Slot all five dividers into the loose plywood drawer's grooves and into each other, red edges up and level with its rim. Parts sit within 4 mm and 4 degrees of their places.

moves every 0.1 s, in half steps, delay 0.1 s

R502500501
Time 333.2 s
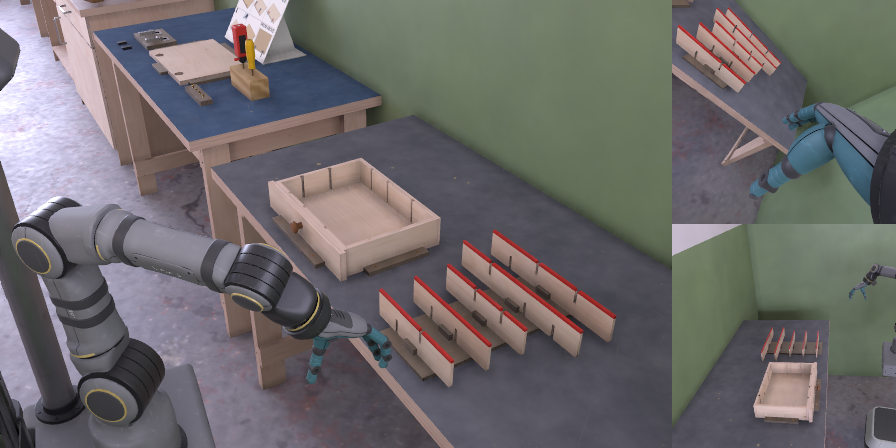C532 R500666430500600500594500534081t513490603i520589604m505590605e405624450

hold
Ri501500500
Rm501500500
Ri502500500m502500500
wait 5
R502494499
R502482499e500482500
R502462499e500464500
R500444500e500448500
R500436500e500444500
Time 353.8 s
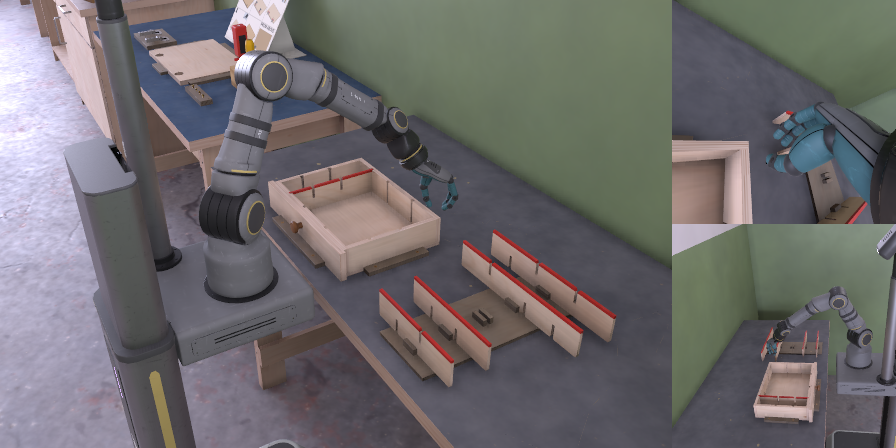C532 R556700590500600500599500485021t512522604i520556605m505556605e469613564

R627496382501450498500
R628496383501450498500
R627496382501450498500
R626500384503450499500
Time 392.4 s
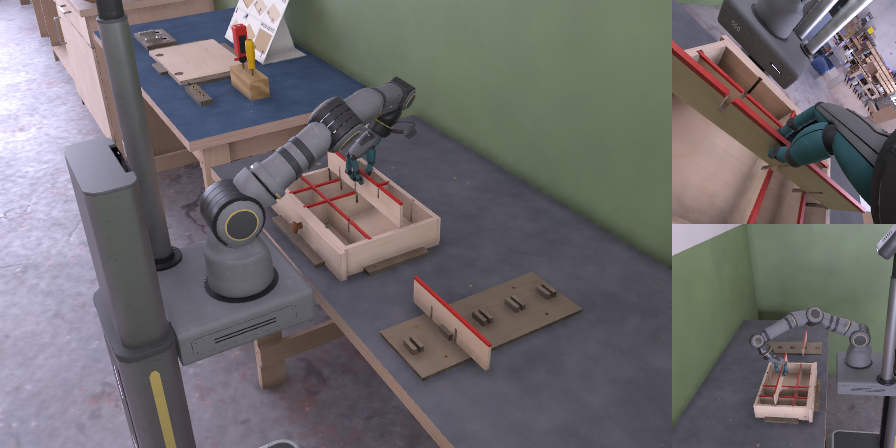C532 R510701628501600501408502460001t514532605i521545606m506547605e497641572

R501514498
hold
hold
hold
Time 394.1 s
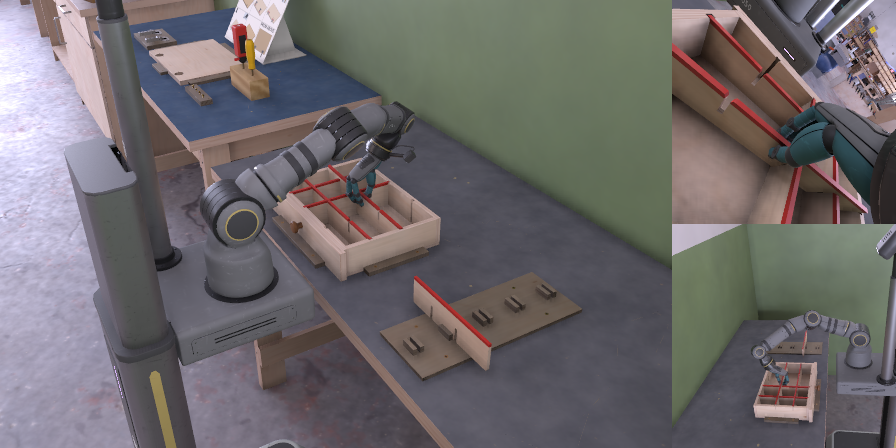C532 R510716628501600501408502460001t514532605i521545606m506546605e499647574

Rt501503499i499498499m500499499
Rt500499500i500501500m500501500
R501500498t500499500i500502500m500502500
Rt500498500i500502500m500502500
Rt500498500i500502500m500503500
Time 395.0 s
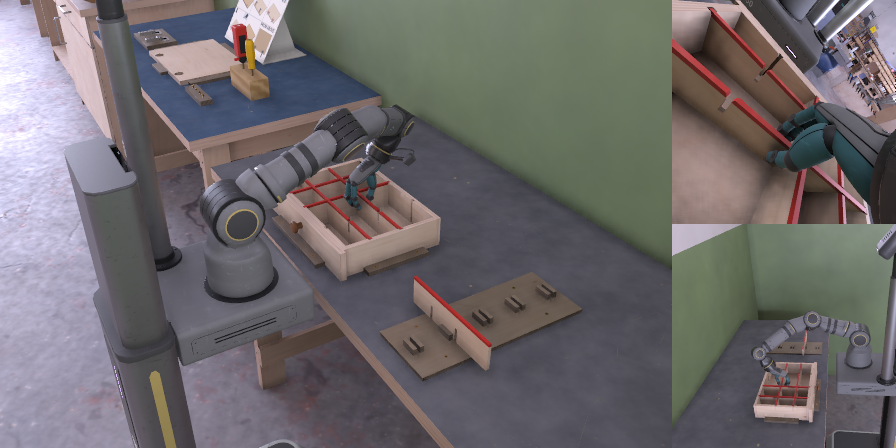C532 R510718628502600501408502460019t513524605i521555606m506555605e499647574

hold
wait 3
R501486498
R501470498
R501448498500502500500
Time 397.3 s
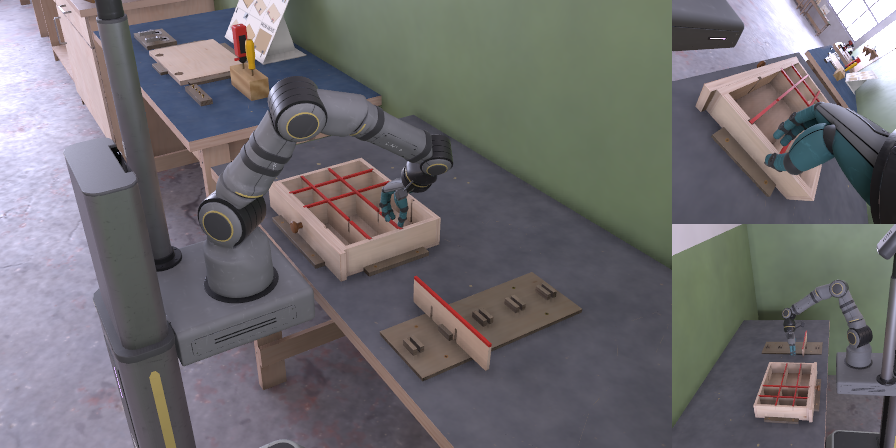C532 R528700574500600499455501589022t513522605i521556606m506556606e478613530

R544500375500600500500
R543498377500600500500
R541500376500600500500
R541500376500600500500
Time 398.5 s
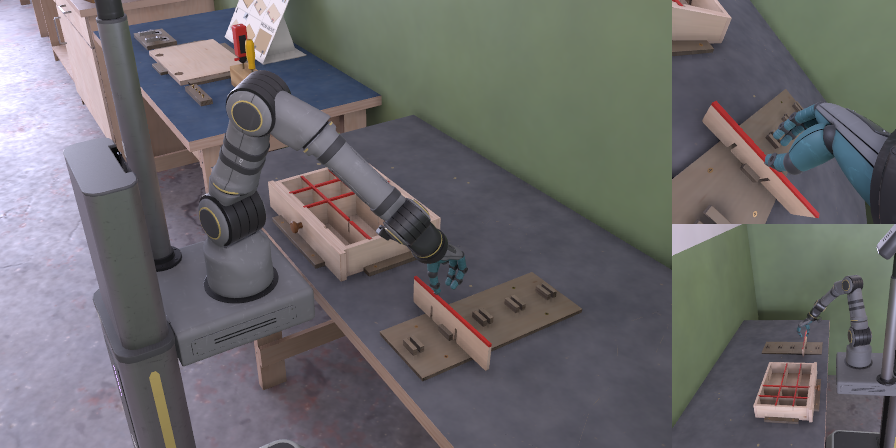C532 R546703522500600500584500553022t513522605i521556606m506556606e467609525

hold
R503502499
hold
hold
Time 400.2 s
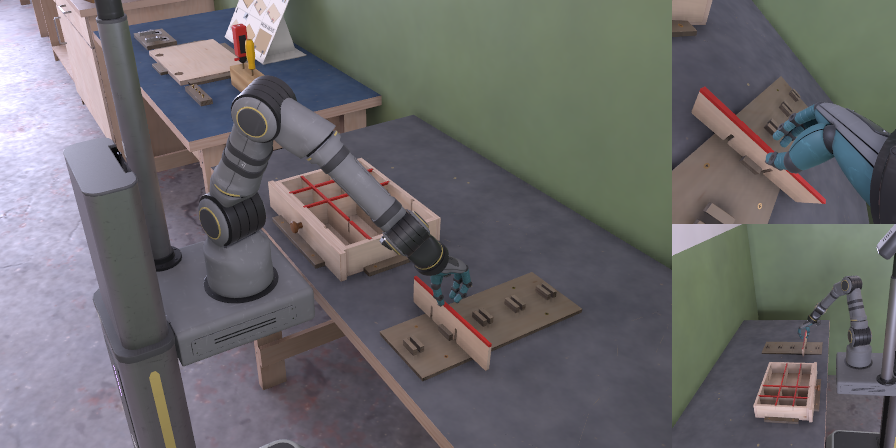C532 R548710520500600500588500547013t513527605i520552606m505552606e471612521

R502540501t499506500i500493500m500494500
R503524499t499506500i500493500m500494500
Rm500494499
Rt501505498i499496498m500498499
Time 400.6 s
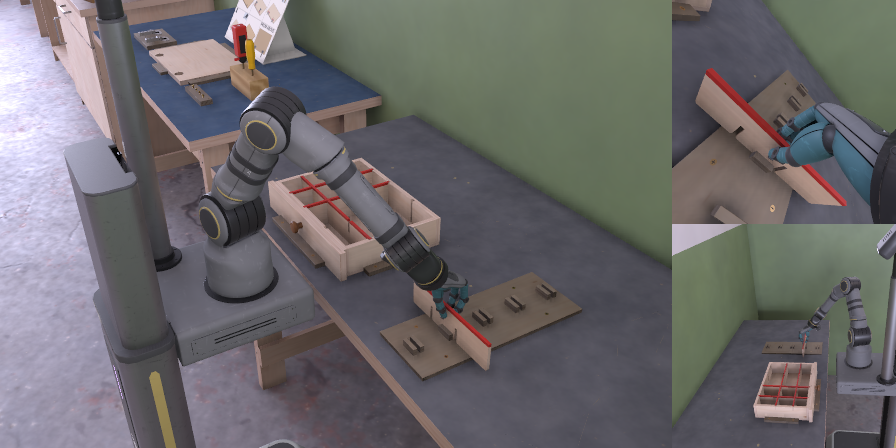C532 R548717520500600500588500547003t512531606i520546607m505547606e473614518

R500502500t501510496i499495498m500498498
Rt502514494i498494497m500496497
Ri498493497
hold
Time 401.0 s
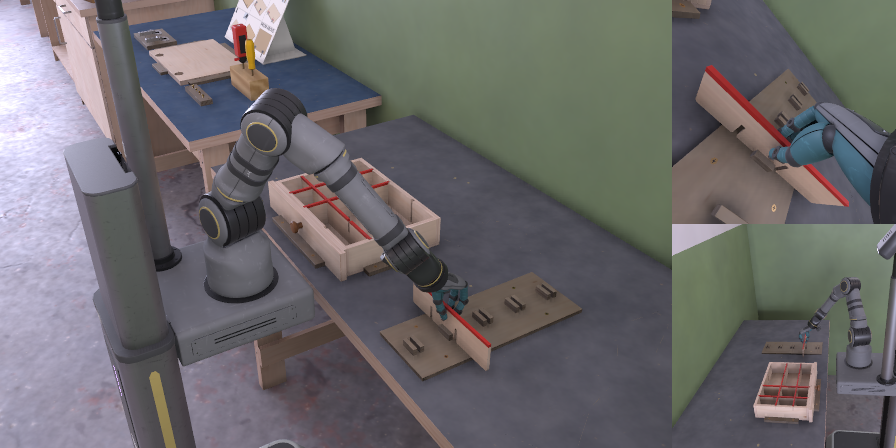C532 R548717520500600500588500547002t513532605i520546606m505546605e473614517

hold
R502486501
R502472501
R502446501
R499428502
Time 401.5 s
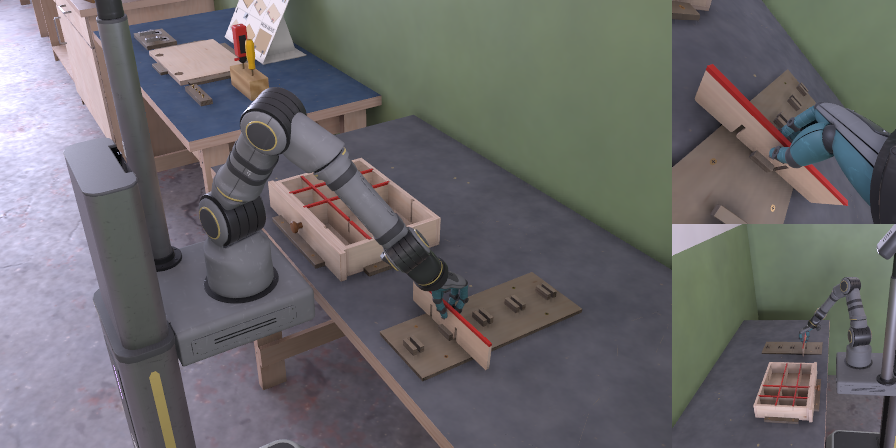C532 R548715520500600500588500547001t513532604i520546606m506546605e472613520

R497412505500498500500
R495408515502492501500
R488414536502482501500
R480428563500468500500
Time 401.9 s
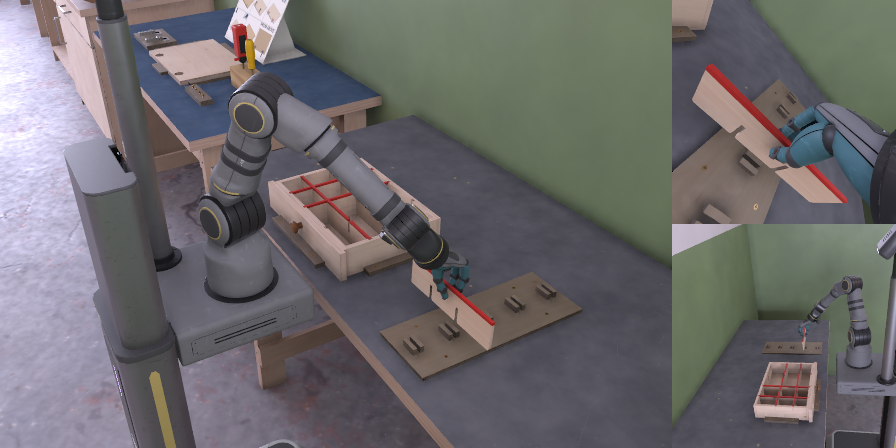C532 R547701521500600500587500549001t513532604i520546606m506546605e465608527

R468452598500452500500
R460474625500436500500
R454490644500426500500
R451496651500422500500
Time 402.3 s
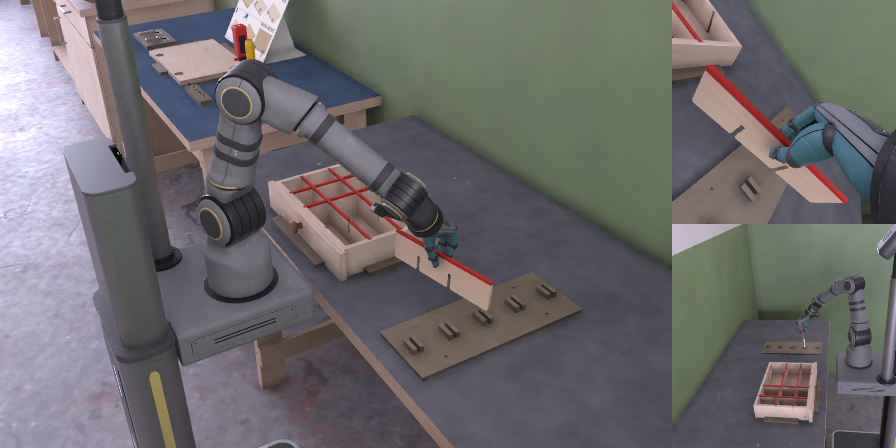C532 R543694533501600500575500567001t513532604i520546606m506546605e461606533

R454498639500428500500
R460500620502440501500
R471500588502456501500
R481500560502470501500
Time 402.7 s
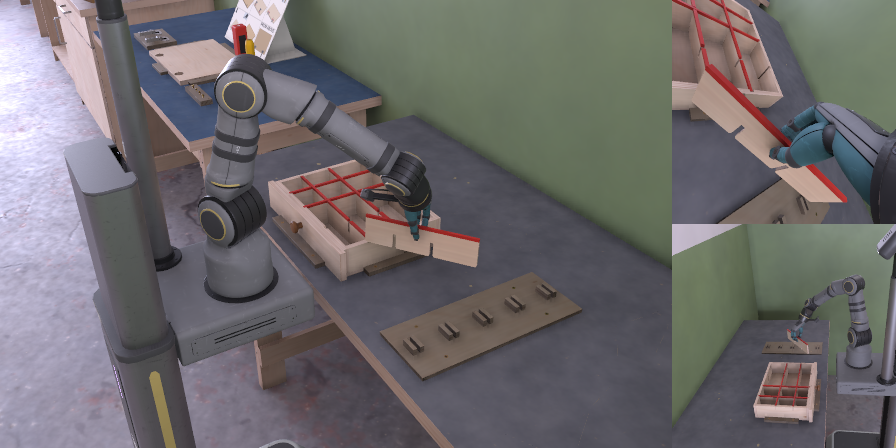C532 R535693558501600500539500592001t513532604i520546606m506546605e460606537

R490500531
hold
hold
hold
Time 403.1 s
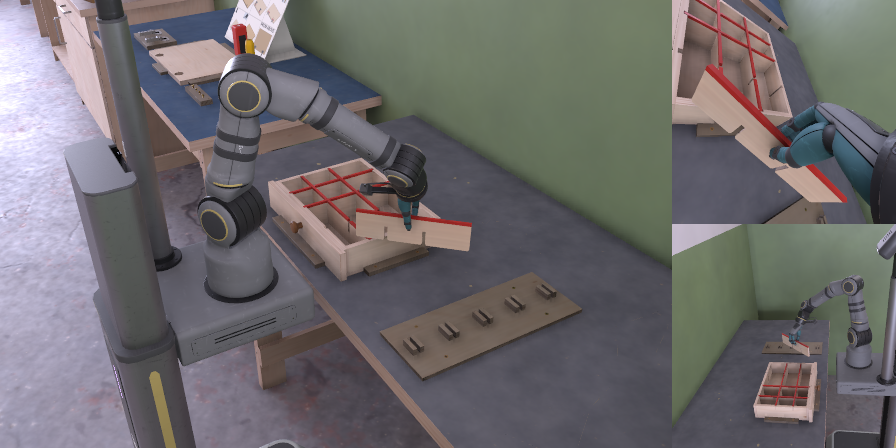C532 R533693564501600500530500596001t512532604i520546606m506546605e461606537

hold
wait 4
R496500509500494500500
R490500522500486500500
R477500549500474500500
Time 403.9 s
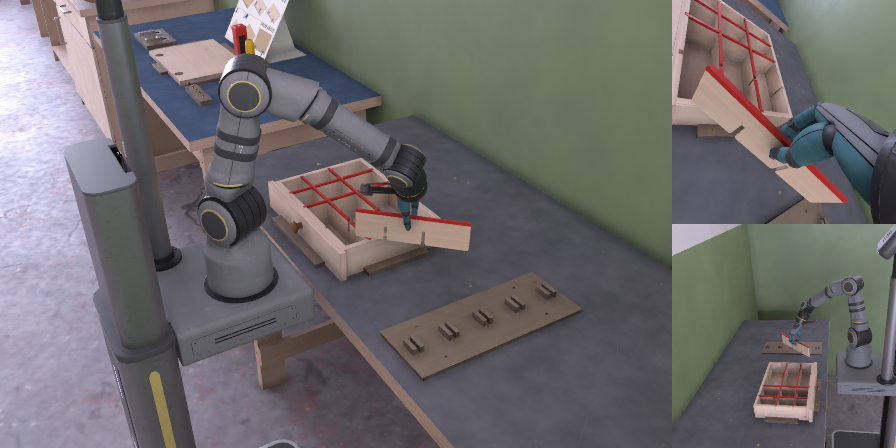C532 R532693565501600500527499596001t512532604i520546606m506546605e461606537

R466498575501462498500
R452498605503446499500t503512496
R441500629505434498500
R435504642504426500500e540512499
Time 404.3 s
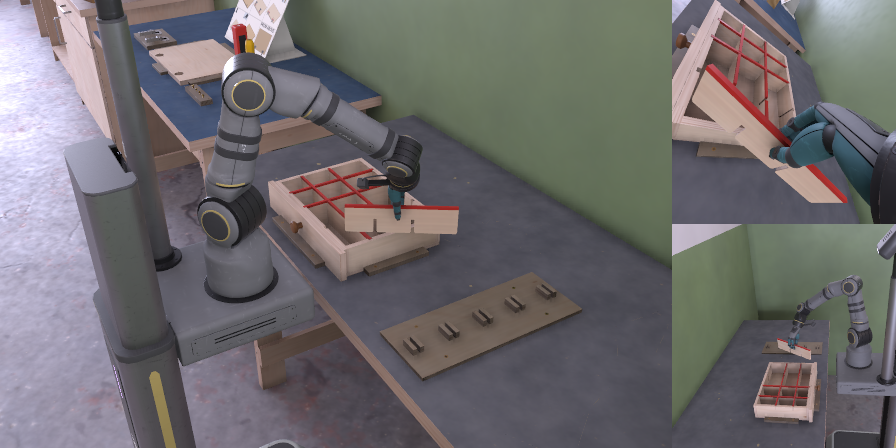C532 R526693577501600501506499600001t513532604i520546606m506546605e461606538

R435508642505426498500e556516497
R443514624504436500500e563522498
R454518600504448500500e562522504
R468520569503464499500e548520505
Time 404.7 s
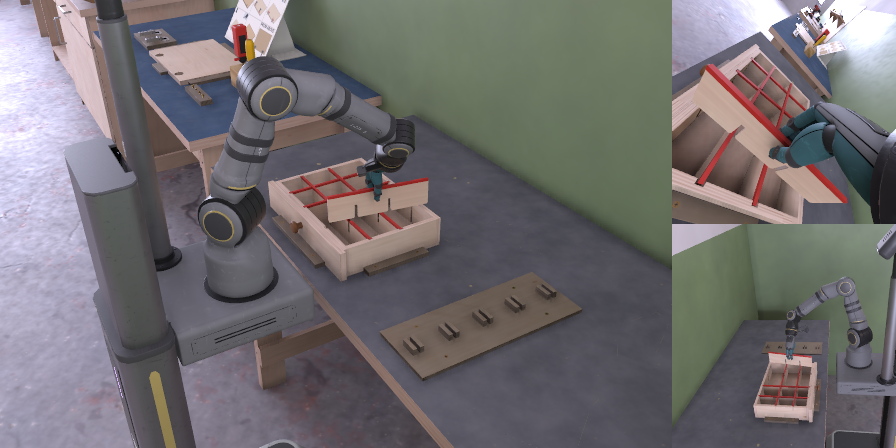C532 R516695599501600504467497594001t513532605i520546606m506546605e469608538

R481516542503478499500
hold
hold
hold
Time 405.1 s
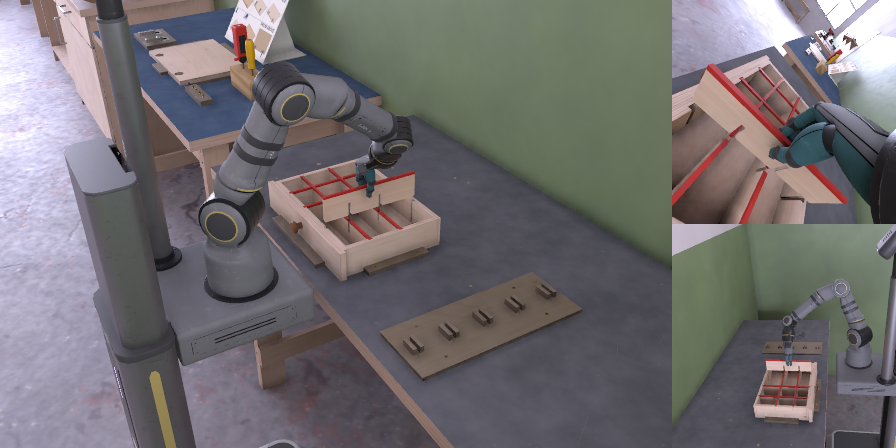C532 R513697606501600505455496589001t513532605i520546606m506546605e476611539

R500500500
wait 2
R502504501
R502510501502498501500
R502516501
R502518501
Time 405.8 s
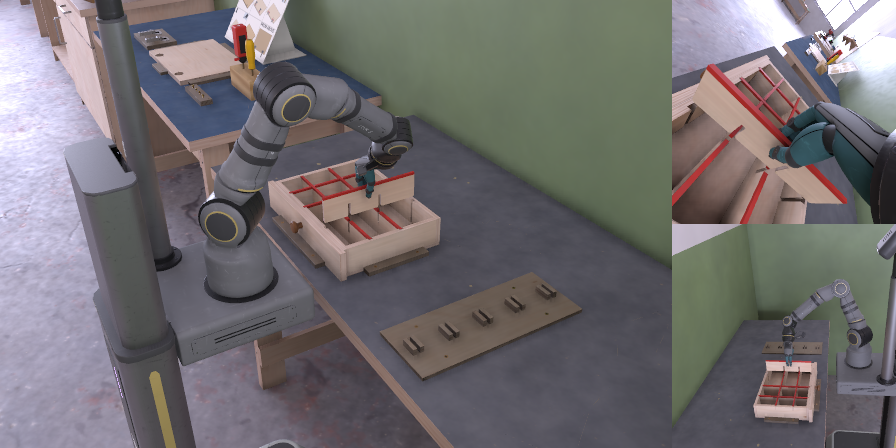C532 R512698607500600505455496589001t513532605i520546606m506546605e476611539

R502518501
R502518501
R500516500
R501514498
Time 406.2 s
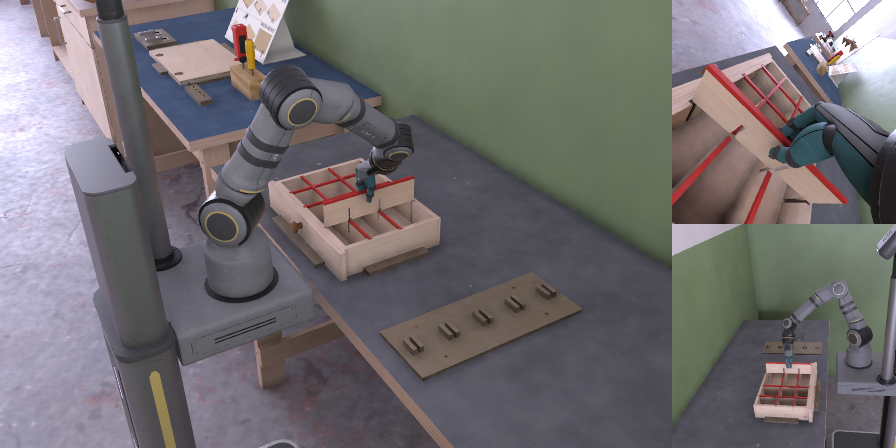C532 R513702607500600506454495589001t513532605i520546606m506546605e479613539

R501510498
hold
hold
hold
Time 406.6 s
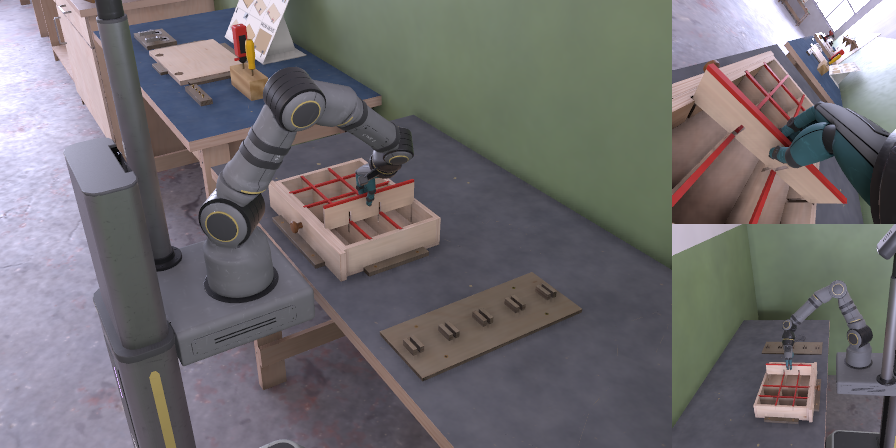C532 R513703607500600506454495589001t513532605i520546606m506546605e480613539

R500508500
R500518500
R500528500
R503532499
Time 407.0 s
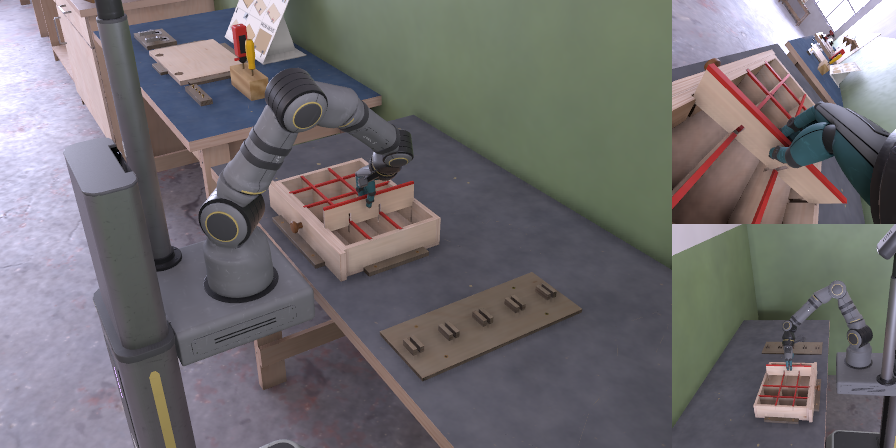C532 R513706607500600506454495589001t513532605i520546606m506546605e482614539

R501532498
R503530499
R500532500
R500536500
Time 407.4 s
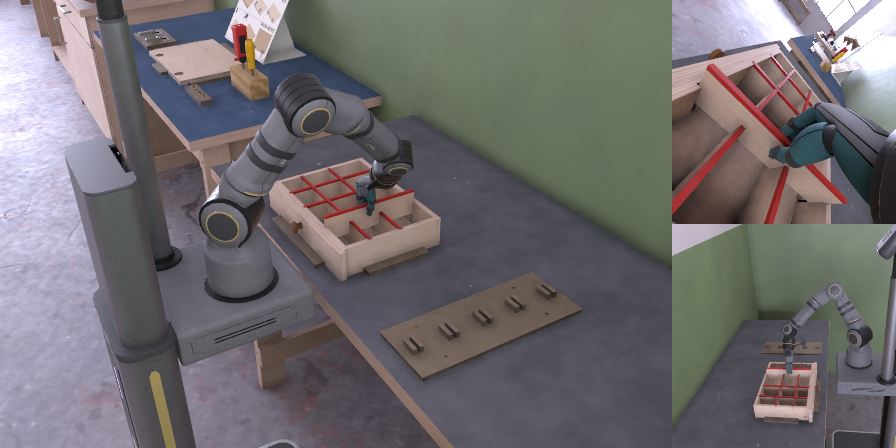C532 R513711607500600506454495589001t513532605i520546606m506546605e485617538

R500536500
R501530498
R501522498
R500514500t502509497i499495498m499496498
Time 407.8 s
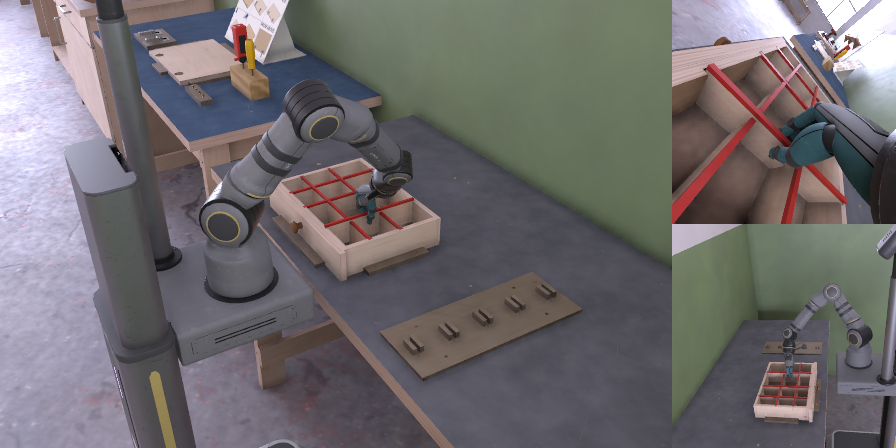C532 R513716607500600506454495589001t513532605i520546606m506546605e488619538

R500508500t501503499i500498499m500499499
Rt500499500i500501500m500501500
Rt500499500i500501500
Rt500498500i500502500m500502500
Rt500498500i500503500m500503500
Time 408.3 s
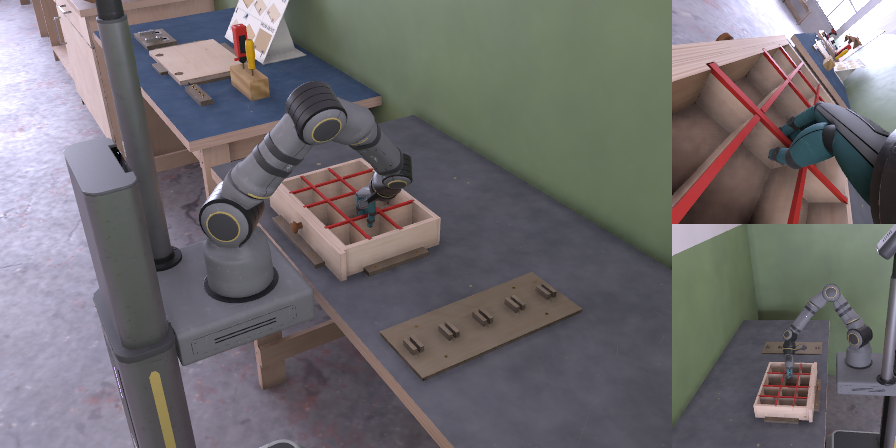C532 R513718607500600506454495589005t513530605i520547606m506548605e489620538

Rt500494500i499507500m500506500
Rt500493500i500509500m500508500
Rm500506500
Ri500504500
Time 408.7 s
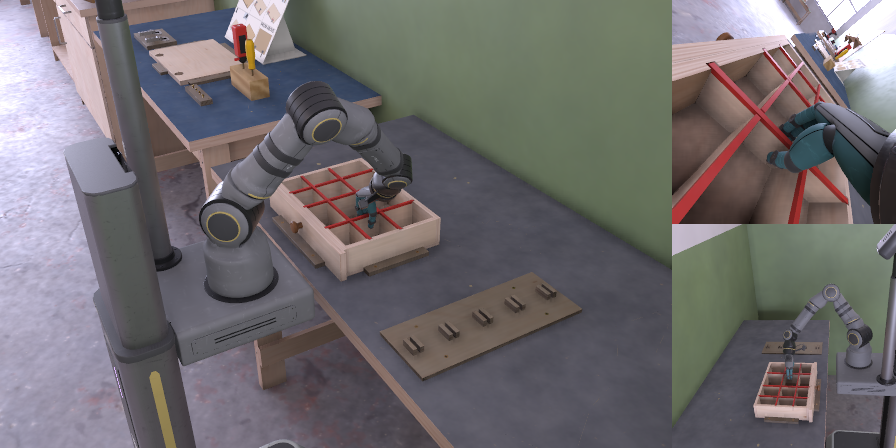C532 R513718607500600506454495589019t513524605i520555606m506555605e489620538

hold
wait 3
R500488500i500499500
R500472500t500498500i500501500m500502500
R501442498i500502500m500503500
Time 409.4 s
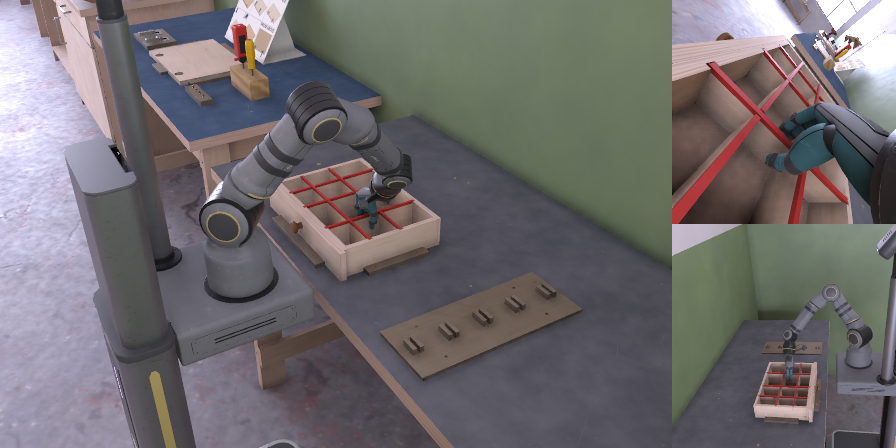C532 R513717607500600506454495589021t513522605i520556606m506556605e488619538

R501416498m500502500
R496390494t500494500i500506500m500506500
R490378489t500498500i500502500m500501500
R482380483t500493500i500506499m500506500
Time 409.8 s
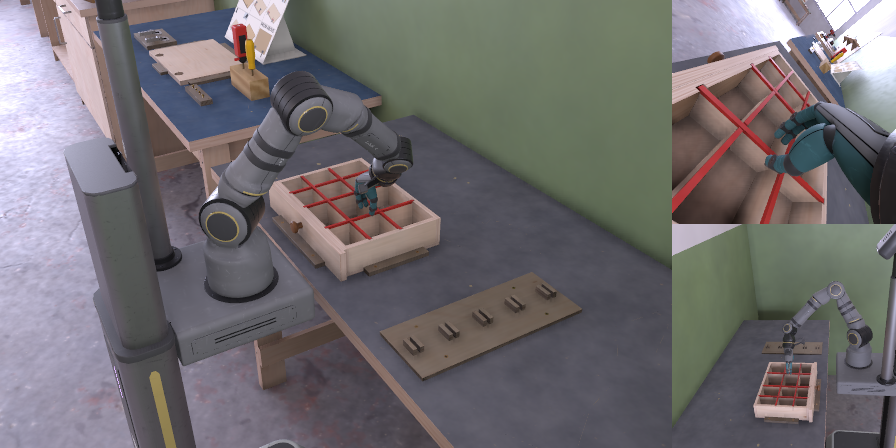C532 R513706607500600506454495589026t512520605i520559606m506559605e481614538

R477394478t500499500i500501499m500501500
R479418479t500493500i500506500m500506500
R483444484t500490500i500510500m500510500
R492470490t500489500i500510500m500510500
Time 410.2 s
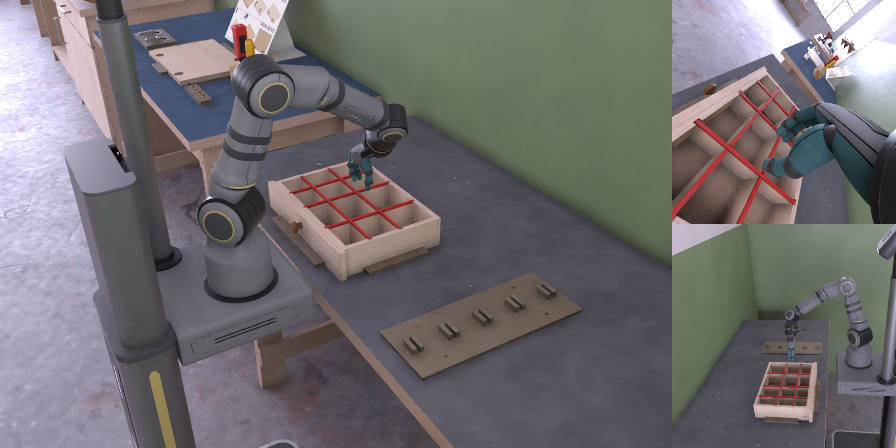C532 R509686603501600506454495589038t512514605i520565605m506565605e463606541

hold
R501496498
hold
hold
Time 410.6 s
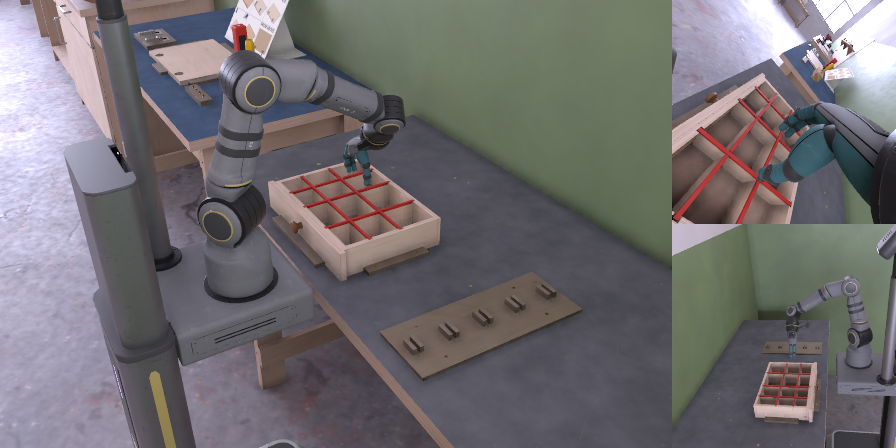C532 R508684602500600506454495589055t512505605i520573605m506573605e462606542

hold
hold
hold
hold
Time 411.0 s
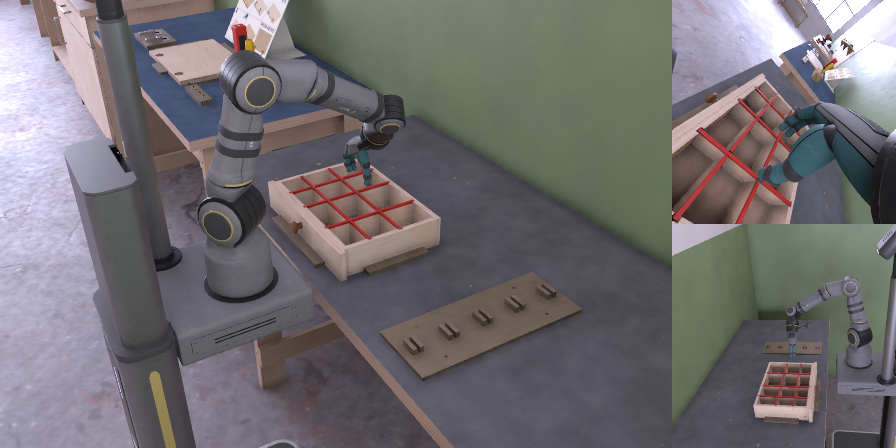C532 R508684603500600506454495589056t512505605i520573605m506573605e462606542

hold
hold
